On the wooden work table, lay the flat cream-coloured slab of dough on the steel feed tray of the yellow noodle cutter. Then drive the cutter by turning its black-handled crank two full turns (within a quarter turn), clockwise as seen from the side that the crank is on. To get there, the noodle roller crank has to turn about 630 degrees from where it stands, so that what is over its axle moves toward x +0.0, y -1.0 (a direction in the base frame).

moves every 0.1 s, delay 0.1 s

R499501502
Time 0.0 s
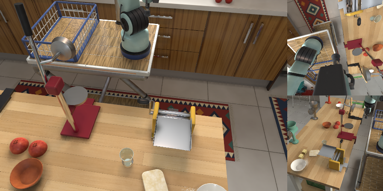C550 R504603435500600500484500401040e467546524

R500504496
R500510487
R501516476500499500500
R502522467500498499500
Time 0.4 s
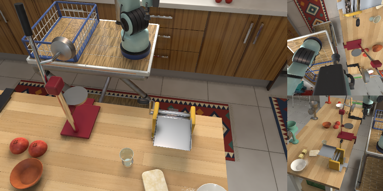C550 R504606430500600500484500401040e469545521

R502526462499497499500
R502528459499496500500
R502528458500496500500
R502528458500496499500
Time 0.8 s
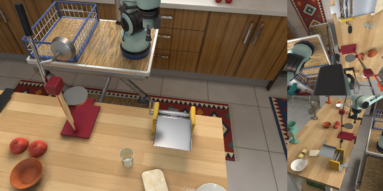C550 R505617412500600501490501401040e481542505

R503529458499496499500
R503529457499496499500
R502528458499495499500
R501528458499495499500
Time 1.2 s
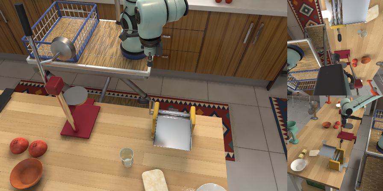C550 R506630392502600501496501400040e496543483

R502528458499495499500
R502529457500495499500
R502528457500495498500
R502528458499495498500
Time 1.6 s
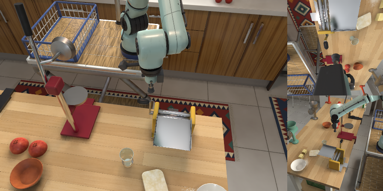C550 R507643372503600501504501400040e508550461

R502528458499495499500
R502529458499495499500
R502530459499495499500
R502530459500495499500
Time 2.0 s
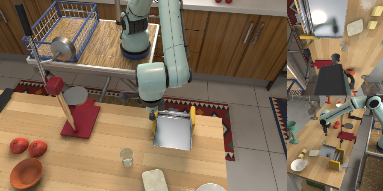C550 R508656352505600501512501401040e512563441

R502531460500496499500
R502533462499496499500
R502535463499496499500
R502537465499497499500
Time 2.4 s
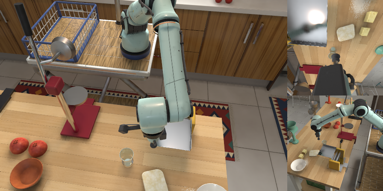C550 R509671333506600502519501402040e512579423

R501539470499498499500
R501540476
R501538484499499500500
R500533492
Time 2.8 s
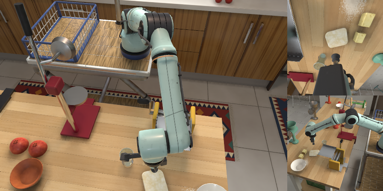C550 R510688320507600502522500402040e511599409

R499526497
R500520501
R500512502
R500505502
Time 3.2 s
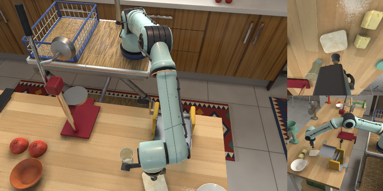C550 R510699318506600501522500402040e511608405

hold
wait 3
R499500504
R499499504
R500499503
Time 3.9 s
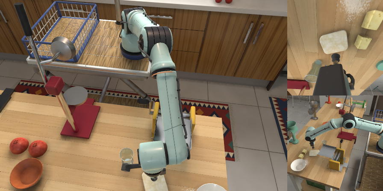C550 R510700318506600501522500402040e511609405

hold
hold
R499501502
R500508503
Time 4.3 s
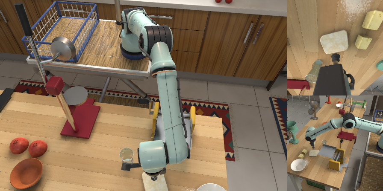C550 R510700318506600501522500402040e511608405

R501516504
R501522504
R501524503
R501522503
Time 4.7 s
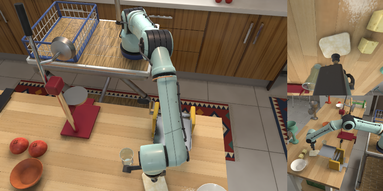C550 R510707319506600501522500403040e512611404

R501519503500500500460
R501516503
R500513503
R500509502
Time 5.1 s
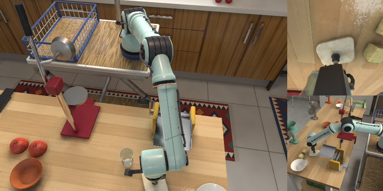C550 R511715319506600502522500402000e512617402

R500506502
hold
R499502502
hold
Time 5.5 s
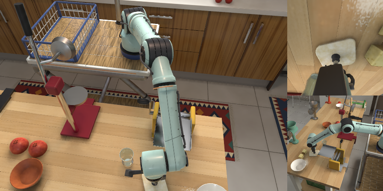C550 R511717320506600501522500402000e512619402

hold
R499496502
R500489503
R501479504
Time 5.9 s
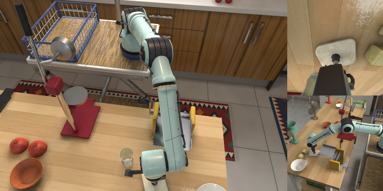C550 R511716320506600502522500402000e512619402

R501471505
R501464506500502500500
R502458506500503500500
R502454507500505500500
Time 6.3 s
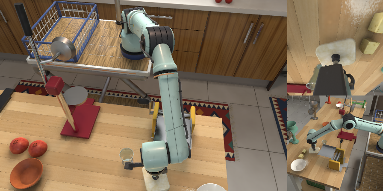C550 R512703321506600501520500402000e513609405

R502452508500507500500
R503452510500508500500e504483510
R504453513500508501500
R507454517501509501500
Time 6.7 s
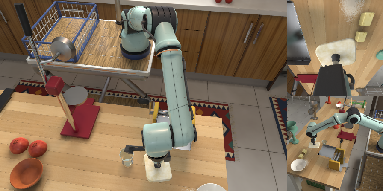C550 R513682325506600500510500400000e514595412

R509457522501509501500
R512466530500509501500
R515476538500509501500
R517489542500508500500
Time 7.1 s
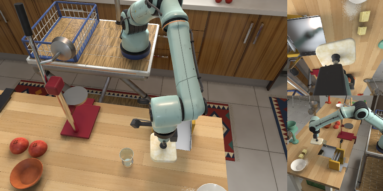C550 R518665336504600500495500400000e518581423

R518501543500507500500
R516510539500506501500
R513514533500504501500
R509517525500502500500
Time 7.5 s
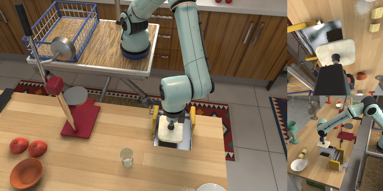C550 R526667354503600499484500401000e524569438

R507517519500501500500
R504515513500501500500
R503511508
R501505504
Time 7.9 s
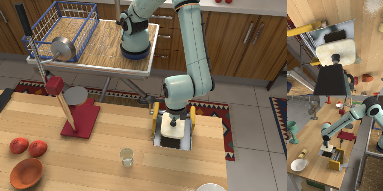C550 R529673360503600499483500401000e526569440

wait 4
R499500501
hold
hold
hold
R499506501501499499500
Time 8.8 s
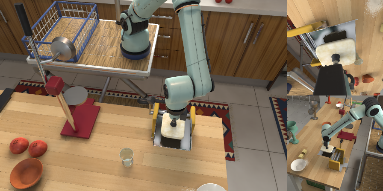C550 R529674360503600499483500401000e527569439

R500513500501499498500
R500516500501499498500
R500514501501499498500
R500511501
